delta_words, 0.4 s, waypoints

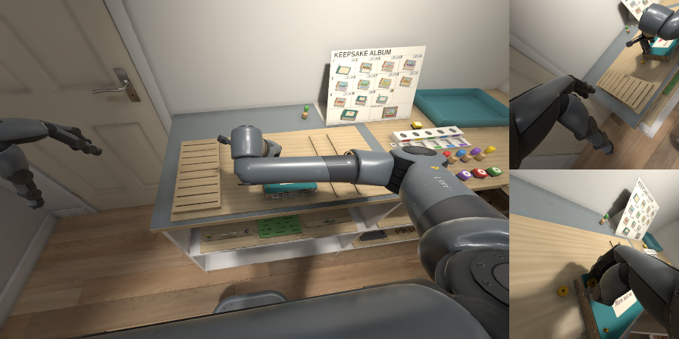R 33 501 415, 1 100 1, 60 -2 80, 18, tips 17 28 123, 25 62 124, 6 61 125, -14 43 57. L -336 267 204, -1 100 0, -21 0 -98, 96, tips 17 13 122, 29 -106 123, 6 -107 125, -18 -107 121. Base. Head -8 52. Camera 574, 0 79 62, 100 0 0

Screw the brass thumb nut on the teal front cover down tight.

R right 1 down 1 away 1 open 13t500495500i501506500m500508500r500498507 L right 0t500500500i500500500m500500500r500500500 B500500499
